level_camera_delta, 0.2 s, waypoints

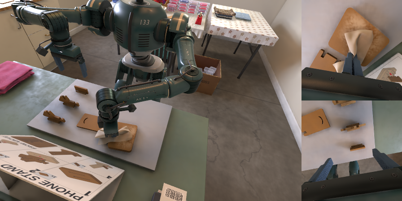R -317 418 548, 0 100 0, -96 0 29, 110. L -110 554 319, 0 100 1, 21 1 -98, 2. Base. Camera 1418, 6 73 68, 100 -9 0

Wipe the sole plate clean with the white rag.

R500500499500500500500 L498505461500500500503 B500500500
